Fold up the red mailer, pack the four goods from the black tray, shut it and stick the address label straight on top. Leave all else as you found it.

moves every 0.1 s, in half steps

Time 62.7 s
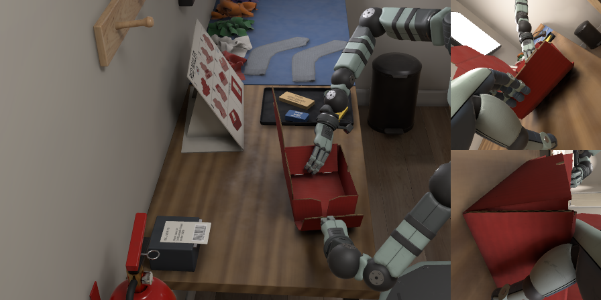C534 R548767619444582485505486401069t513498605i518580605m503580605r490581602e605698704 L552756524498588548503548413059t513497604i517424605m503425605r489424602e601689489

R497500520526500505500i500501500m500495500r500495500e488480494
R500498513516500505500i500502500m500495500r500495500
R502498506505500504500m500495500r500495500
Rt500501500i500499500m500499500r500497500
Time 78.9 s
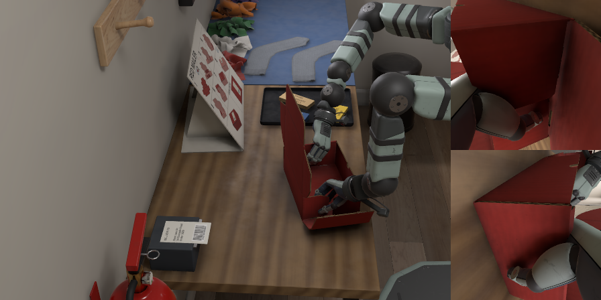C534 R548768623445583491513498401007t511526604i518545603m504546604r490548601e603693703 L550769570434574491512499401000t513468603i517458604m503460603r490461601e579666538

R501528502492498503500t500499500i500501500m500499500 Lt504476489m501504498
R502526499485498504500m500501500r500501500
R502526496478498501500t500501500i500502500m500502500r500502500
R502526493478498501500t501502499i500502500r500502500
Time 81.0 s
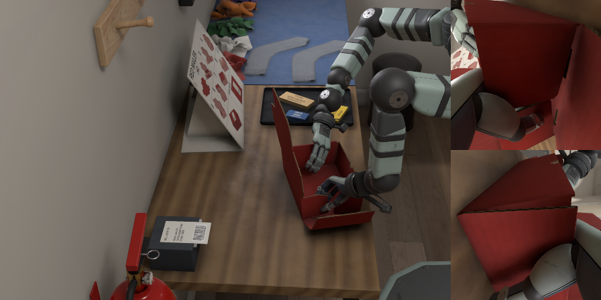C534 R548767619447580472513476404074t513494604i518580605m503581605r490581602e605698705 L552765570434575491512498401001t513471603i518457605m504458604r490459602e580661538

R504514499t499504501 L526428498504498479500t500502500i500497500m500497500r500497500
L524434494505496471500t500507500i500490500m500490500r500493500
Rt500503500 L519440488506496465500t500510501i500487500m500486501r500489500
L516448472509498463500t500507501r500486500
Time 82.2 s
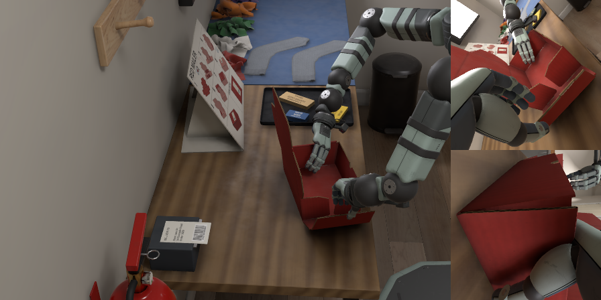C534 R548767619447580472513476404070t513498604i518580605m503581605r490581602e605698705 L560742534491597522513523404032t512483605i518439606m503438606r489438602e599645506

L506542435533504490500t500511500i500489500m500489500r500489500
L503562468533502497500t500511500i500489500m500490500r500490500
L501576492532500503500r500493500
L500554500521500504500
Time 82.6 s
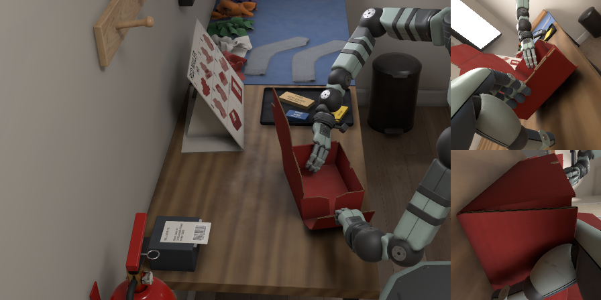C534 R548767619447580472513476404071t513497604i518580605m503581605r490581602e605698705 L561754526494589545512545412057t512495605i518426606m503426606r489425602e602672489

L503520500
R506514501500500503500 L501500504501500502500
Rt500500501
hold
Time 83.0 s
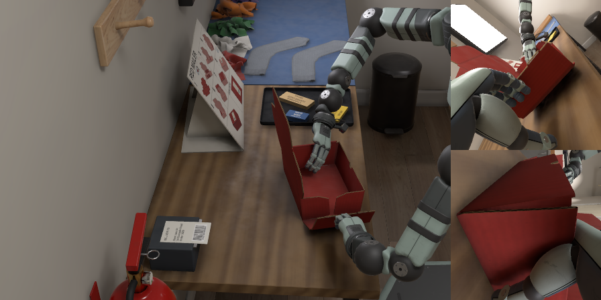C534 R548767619447580472514475404071t513497604i518580605m503581605r490581602e605698704 L561756526493587548512549413060t512497605i518425605m503425606r489424602e603676488

hold
Rt500502500
L503484500494500499500
L503454500482500496500
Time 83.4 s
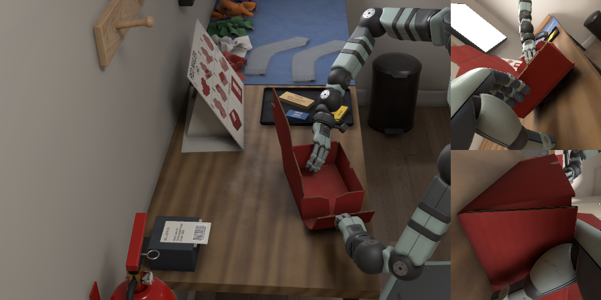C534 R548767619447580472514476404071t512497605i518580605m503581605r490581602e605698705 L561755526493588547512547413060t512497605i518425605m503425606r489424602e603674488

Rt500502500 L502436506472498496500
L501438514469498499500
Rt501501500 L503452533471498505500
Rt501501500 L499466561472496509500
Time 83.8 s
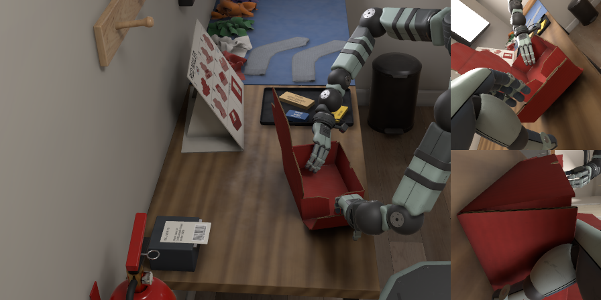C534 R548767619447580472514476404070t512498605i518580605m503581605r490581602e605698704 L561743529493596527513528405060t512497605i518425605m503425606r489424602e600650500

L496478584473496511500
L498484595476496511500
L500490578482498509500
L501496540491500505500
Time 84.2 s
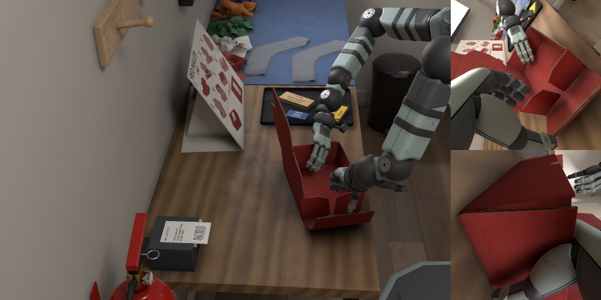C534 R548767619447580472514475404070t513498605i518580605m503581605r490581602e605698704 L560740546485599509514511402060t512497605i518425605m503425606r489424602e598636520

Rt500499500
L500500497
hold
hold
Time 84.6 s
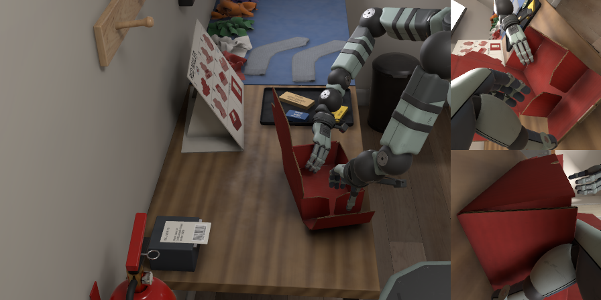C534 R548767619447580472513476404071t513497604i518580605m503581605r490581602e605698704 L560740547485598509514511402060t512497605i518425605m503425606r489424602e598636521

hold
L500500497
hold
hold
hold
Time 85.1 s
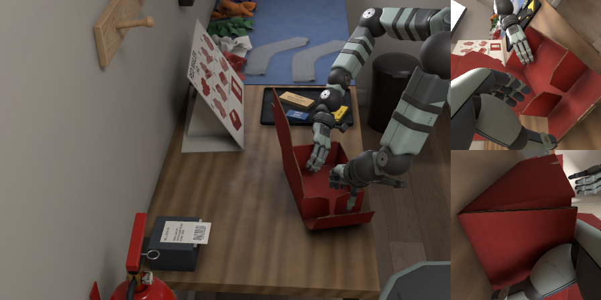C534 R548767619447580472513476404071t513497604i518580605m503581605r490581602e605698704 L560740547485598509514511402060t512497605i518425605m503425606r489424602e598636521

R504514502505500504500i500497500m500497500r500498500
R502514503508500504500i500494500m500493500r500494500
R502514503508500504500i500491500m500490500r500491500
R502514506508500504500i500490500m500489500r500489500e502508499
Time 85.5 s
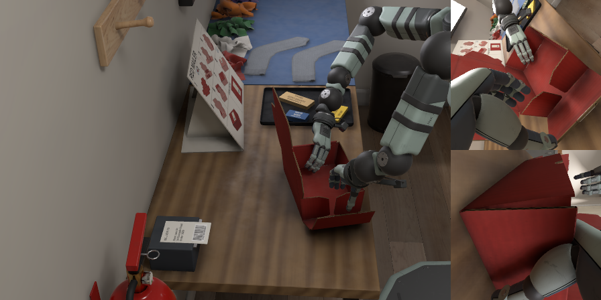C534 R548768619446581476514481403063t513497604i518573606m503573605r490574602e605697704 L560740547485598509514511402060t512497605i518425605m503425606r489424602e598636521

R503512508509500505500i500489500m500489500r500489500
R502512509509500505500i500489500m500488500r500489500
R502512509508500504500i500488500m500489500r500489500
R502512509510500503500t500506501i500499500m500501500r500496500
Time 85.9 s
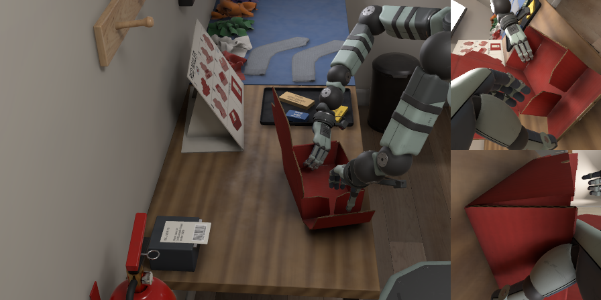C534 R548768621445582482514488402050t513497604i518560606m503560605r490561602e604696704 L560740547485598509514511402060t512497605i518425605m503425606r489424602e598636521

R502510509510500503500t500519501i500496499m500502499
R502510509508500504500t501533498i499490497m500499498
R503508510508500504500t502539493i499484494m500493497
R503508510508500504500i499487496
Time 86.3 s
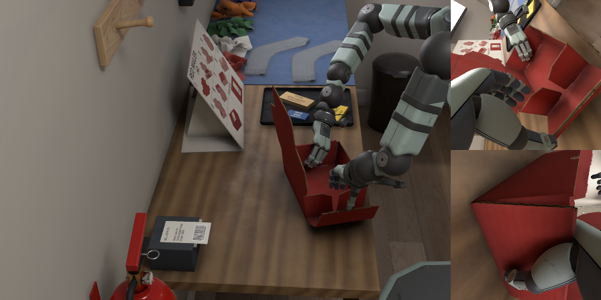C534 R548768622444582488514495401014t513527603i517548602m503558603r490562603e604694704 L560740547485598509514511402060t512497605i518425605m503425606r489424602e598636521

R502508509508500504500t503530486i500480494m500482497r500497500
R502506509508500504500t502516491i500485496r500494500
R500506507505500504500t502515492i501483494r500491500
Rt503521489i502483493m501494499r500489500
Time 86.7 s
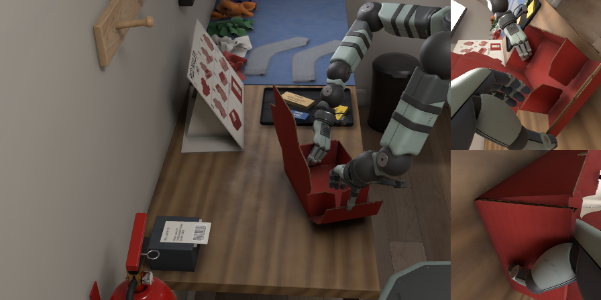C534 R548768623444582492514500401004t514529602i518545603m503546602r490555603e603693703 L560740547485598509514511402060t512497605i518425605m503425606r489424602e598636521

Rt503527486i499480491m501492498r500489500
Rt503528485m501492498r500488499
Rt503529485i497479491m500490498r500490499
Rm500491497r501493497
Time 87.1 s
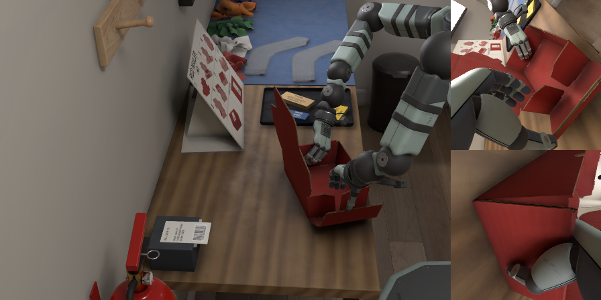C534 R548768623443582491514499401004t514527603i517543604m503544604r489545603e603693703 L560740547485598509514511402060t512497605i518425605m503425606r489424602e598636521

hold
Rt504531483i498480489r501494497
Rr501496498
R502510506500498500500
R502514506497494500500
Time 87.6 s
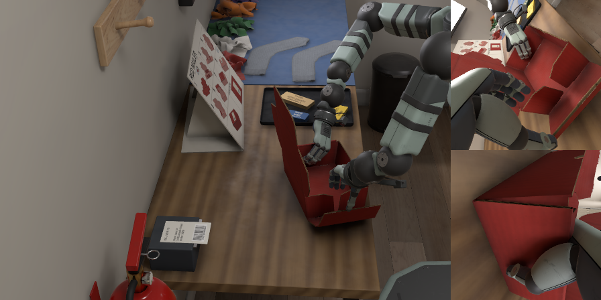C534 R548768623443582490516499401003t514527603i518542605m503543604r490544602e603693703 L560740547485598509514511402060t512497605i518425605m503425606r489424602e598636521

R505518506497492500500
R505524506i498480488r500498499
R504526505
Rt503531484i498482490m501491496r500496498 L500500500
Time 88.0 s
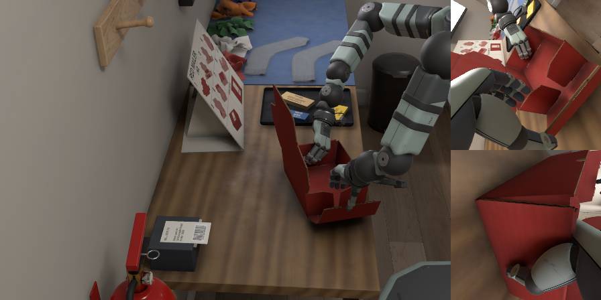C534 R548768623444582488518498402003t514526603i517541604m503542604r490543602e603693703 L560740547485598509514511402060t512497605i518425605m503425606r489424602e598636521

hold
hold
hold
R504522502t501517494i499491496m499496498r501498499 L504506528494496512500t500498500i500503500m500503500r500504500
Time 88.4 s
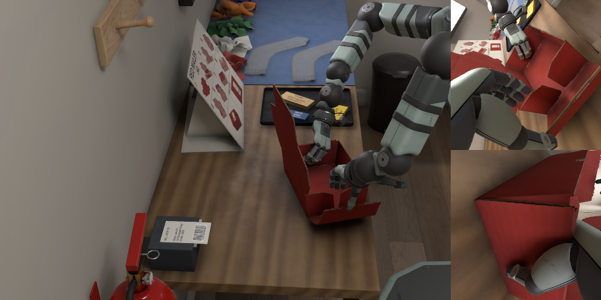C534 R548768623444582488518498402003t514526603i518541604m505542604r489542601e603693703 L560740547484598508514511402060t512497605i518425605m503425606r489424602e598636521

R504518499496500498500t500501500i499500500m499500500r501500500 L507514555489494521500t500494500i500506500m500507500r500508500
R504516499489498499500t500500499i500501500m500501500r500501500 L510518565485496527500t500491500i500510500m500510500r500511500
R503514498486498498500t501501499i500502500 L509518564485496527500t500489500i500511500m500511500r500511500
R504512495484498499500t501502499i501502500m501502500r499502500 L510518563487494525500t500490500i500505500m500505500r500505500
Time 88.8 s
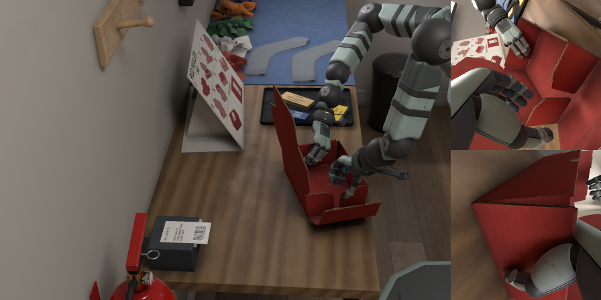C534 R548768622446582483518491402010t513520603i517542604m505542604r490543601e603694703 L562744561465594497517503401039t512488605i518435606m503436606r489436602e596634532

R504512492482500499500t501502500i500502500m500502500r500502500 L511516557488494524500t500497500i500505500m500505500r500504500
R505510494482500499500t501501499i500506500m500506500r500506500 L508510534492498516500t500497500i500503500
R504512495483498501500t501499500i500513501m500513501r500513501 L503502510t500498499m500502499r500502500
R504512495t501497500i500516501m499516501r500516501 Lt501487498i500507499m500504499
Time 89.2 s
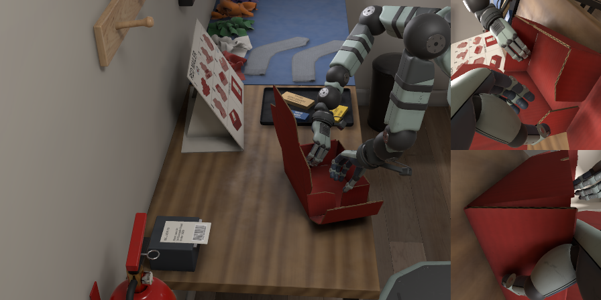C534 R548767620447581474518480404024t512515604i517551604m505551604r489552602e605696704 L563745567457590492518500402031t512483604i518439605m503439605r489438602e594635540

Rt501494501i500516501m499515501 Lt500498500i500501500m500501500
Rt501491501i500514501m499514501r500513500
Rt501489500i500512500m499512500r500512500 L500500500m500499500
Rt501490500m499508500 Lm500499500
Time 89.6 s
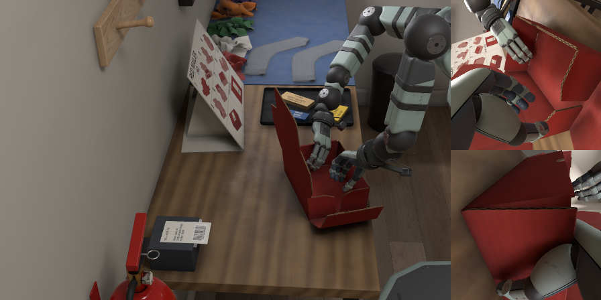C534 R549767620447581473518480404051t513505604i517568605m504568605r489568602e605697704 L563745567457590492518500402029t512481605i518440605m503440605r489439602e594635540

hold
L501504502500500503500
R504514499498498501500t500499499 L510520510495498514500
R504514495498496501500t499501499 L518536517492496526500
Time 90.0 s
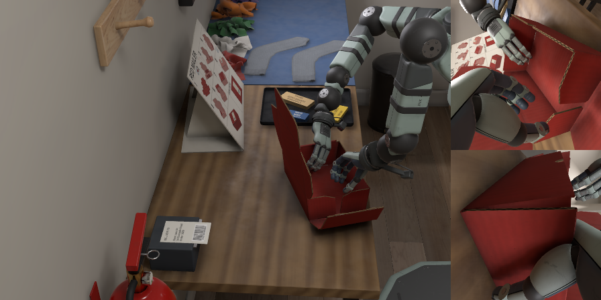C534 R549768619448581473519480404058t514500604i517570605m503570605r489571602e605697704 L564748568451587490519499402029t512482605i518440605m503440605r489439602e593637540

R503514498498496501500t499502499 L517546519492498532500
Rt499503500 L511548514493498530500
Rt499503501 L499552506495498529500
Rt499503501 L488556497495500526500t500498500i500502500m500502500r500501500
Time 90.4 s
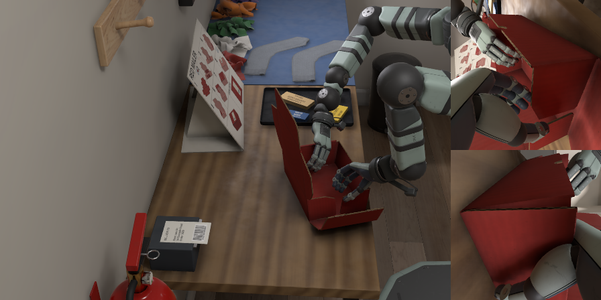C534 R549768619448581472520480404055t512503604i517570605m503570605r489571602e604697704 L564758570434573485521499402029t512482605i518440605m503440605r489439602e582658533

L481550492496500518500t500494500i500505500m500505500r500505500
L478538494497500510500i500506500
Rt500502500 L478528497499502506500t500495500i500505500m500505500r500505500
L478522497500502503500t501493498i500505499m500502499r500504500
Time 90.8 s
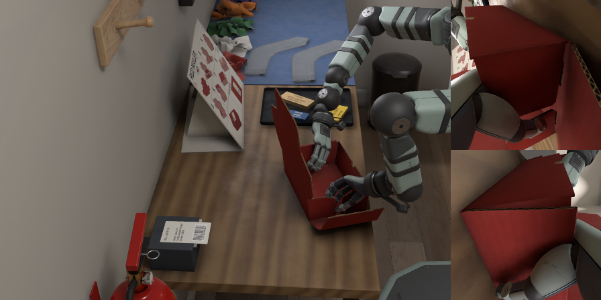C534 R549768619448581472520480404053t512505604i517570605m503570605r489571602e604697704 L559766569429568484521499402018t513476605i518446605m503445605r489444602e579672529

L479518496t500499500i500501500m500501500r500501500
L481514495m500501500r500501500
L486510495
Rt501501500 Lt500502500i500502500r500501500
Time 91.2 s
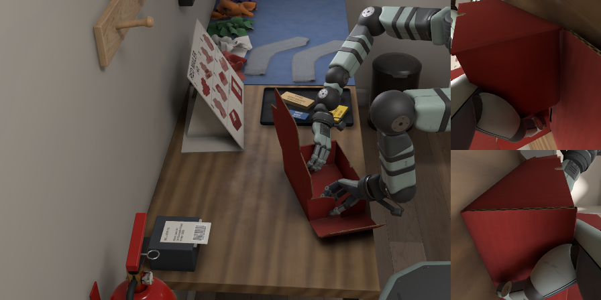C534 R549768619448581472520480404052t512505604i517570605m503570605r489571602e604697704 L556768569429569484521499402016t513475605i518447605m503446605r489445602e579672530

Li500505500m500504500r500504500
Li500506500m500505500r500504500
Li500506500m500505500r500505500
Rt500500501 Li500506500m500505500r500505500
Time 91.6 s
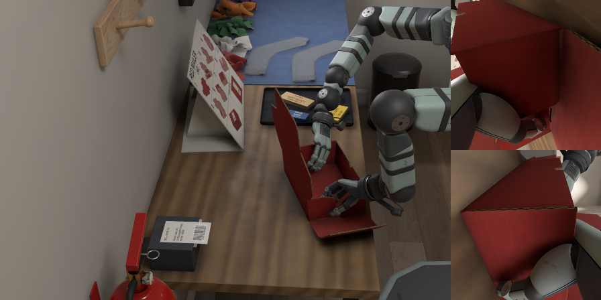C534 R549768619448581472520480404052t513506604i517570605m503570605r489571602e604697704 L556768569429569484521499402012t513476604i518453606m503451605r489450602e579672530

Li500506500m500505500r500505500
Rt500499500 Lm500505500r500505500
Lr500505500
Lt500492498i499505498m500501499r500507500
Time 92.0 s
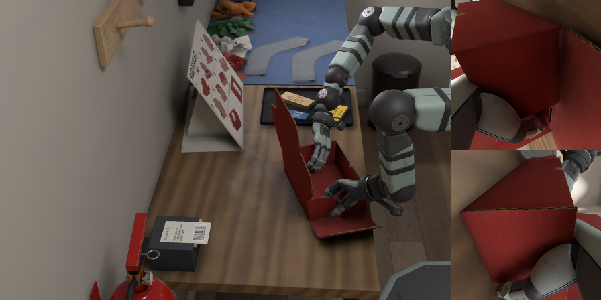C534 R549768619448581472520480404053t513505605i517570605m503570605r489571602e604697704 L556768569429569484521499402007t513476604i518458606m503456605r489456602e579672530

Lt502482494i499510495m500503497
Lt503473489i498514492m501505496
Lt503474489i499514492m501505497r501505498
Li498516492m501505498r501506497
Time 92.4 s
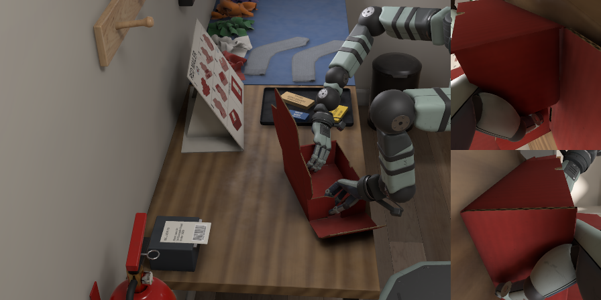C534 R549768619448581472520480404053t513505604i517570605m503570605r489571602e604697704 L556768568429569484521499402000t513470603i518460604m504459603r489459603e579672530

L498510501499500498500
L498514501501500494500i498517491r502506497
L498516501501500494500t503476488
L497516500501500494500
